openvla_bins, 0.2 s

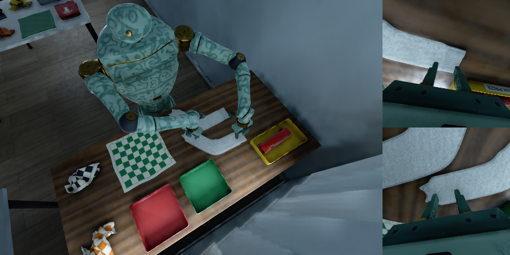R 6 48 1043, 1 42 91, 87 45 -22, 40. L 295 46 1042, 11 58 81, 87 -44 20, 39. Base. Camera 1005, 0 -42 -91

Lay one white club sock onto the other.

128 127 130 129 127 126 92 129 128 129 128 126 126 90 128 128 128
